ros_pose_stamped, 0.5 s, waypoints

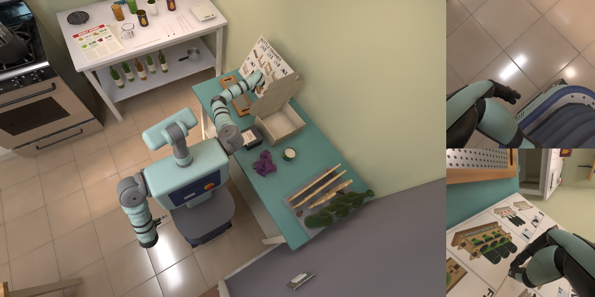R 459 -724 949, -13 -72 -68, 99 -8 -11, 0, tips 12 34 104, 15 43 105, 5 37 58. L 33 268 468, 15 -77 -62, -1 -63 78, 81, tips 13 10 103, 18 -89 104, 3 -90 105. Base. Camera -309 46 2036, 36 -24 -90, -47 -88 4
right_pose: {position: {x: 0.4585, y: -0.7244, z: 0.9493}, orientation: {x: 0.657, y: 0.639, z: -0.326, w: 0.231}}
right_gripper: {position: 0.0000}
right_thumb: {thumb_x: 0.0125, thumb_y: 0.0340, thumb_z: 0.1035}
right_index: {index_x: 0.0154, index_y: 0.0430, index_z: 0.1049}
right_middle: {middle_x: 0.0054, middle_y: 0.0370, middle_z: 0.0577}
left_pose: {position: {x: 0.0325, y: 0.2676, z: 0.4684}, orientation: {x: 0.899, y: 0.027, z: 0.069, w: 0.431}}
left_gripper: {position: 0.0806}
left_thumb: {thumb_x: 0.0128, thumb_y: 0.0103, thumb_z: 0.1033}
left_index: {index_x: 0.0178, index_y: -0.0890, index_z: 0.1043}
left_middle: {middle_x: 0.0035, middle_y: -0.0895, middle_z: 0.1053}
base: {forward: 0.0000, left: 0.0000, turn_left: 0.000}

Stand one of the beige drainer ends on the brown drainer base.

right_pose: {position: {x: 0.4446, y: -0.6635, z: 0.8590}, orientation: {x: 0.725, y: 0.661, z: -0.147, w: 0.129}}
right_thumb: {thumb_x: 0.0124, thumb_y: 0.0375, thumb_z: 0.1029}
right_index: {index_x: 0.0150, index_y: 0.0396, index_z: 0.1034}
right_middle: {middle_x: 0.0054, middle_y: 0.0369, middle_z: 0.0580}
left_pose: {position: {x: 0.0326, y: 0.2679, z: 0.4681}, orientation: {x: 0.899, y: 0.027, z: 0.069, w: 0.432}}
left_thumb: {thumb_x: 0.0127, thumb_y: 0.0102, thumb_z: 0.1033}
left_middle: {middle_x: 0.0034, middle_y: -0.0894, middle_z: 0.1053}
base: {forward: 0.0001, left: -0.0002, turn_left: 0.000}
